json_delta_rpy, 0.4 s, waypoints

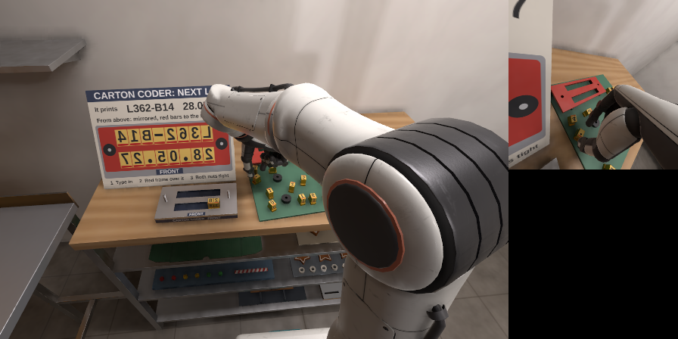R 583 92 68, -2 3 -100, 57 -82 -4, 17, tips 29 32 177, 30 80 178, 9 62 105, -14 57 94, -31 56 87. Base. Camera 24 152 593, 73 -5 -68, -7 -100 0

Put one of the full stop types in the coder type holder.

{"arm": {"position": {"x": 2.0, "y": -0.5, "z": -26.9}, "rotation": {"roll": 0.0, "pitch": 0.0, "yaw": 0.1}, "thumb": {"thumb_x": -0.2, "thumb_y": 0.1, "thumb_z": 0.0}, "index": {"index_x": 0.2, "index_y": 0.8, "index_z": 0.1}, "middle": {"middle_x": 0.0, "middle_y": -0.7, "middle_z": 0.3}, "ring": {"ring_x": 0.0, "ring_y": 0.0, "ring_z": -0.2}, "little": {"little_x": -0.1, "little_y": -0.3, "little_z": -0.3}}, "base": {"forward": -0.1, "left": 0.0, "turn_left": 0.0}}
